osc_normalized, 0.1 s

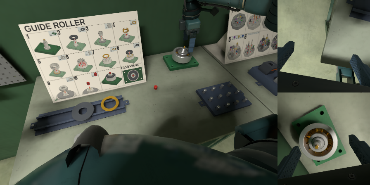R 575 -415 127, -6 -18 -98, -96 30 0, 95. L 300 353 145, 0 0 -100, 0 -100 0, 110. Base. Head -17 52. Camera 102 -22 466, 59 -18 -78, -29 -96 0

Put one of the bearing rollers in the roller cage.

[-0.096, 0.002, -0.010, 0.006, 0.003, 0.112, -0.08, 0.000, 0.000, 0.000, 0.000, 0.000, 0.000, -1.00, 0.000, 0.000, 0.000, 0.000, 0.000]
